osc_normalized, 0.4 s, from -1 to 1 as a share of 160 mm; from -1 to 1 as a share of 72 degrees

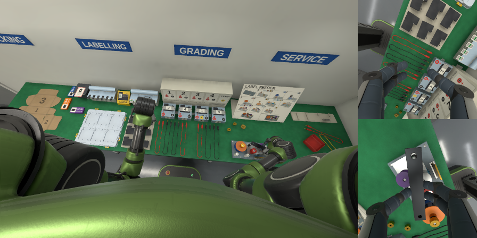R 352 -556 106, 0 0 -100, -93 37 0, 21, tips 0 -19 145, 12 19 146, -12 19 146. L 423 199 310, 0 0 -100, 93 37 0, 38, tips 0 28 145, 12 -27 147, -12 -27 147. Base. Camera 93 5 1010, 42 4 -91, 10 -100 0

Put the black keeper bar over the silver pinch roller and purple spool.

[0.008, 0.020, -0.028, -0.007, 0.007, 0.007, 0.90, 0.000, 0.000, 0.000, 0.000, 0.000, 0.000, 0.000, 0.000, 0.000, 0.000, 0.000, 0.000, 0.000, 0.000, 0.000, 0.39, 0.000, 0.000, 0.000, 0.000, 0.000, 0.000, 0.000, 0.000, 0.000, 0.000, 0.000, 0.000]
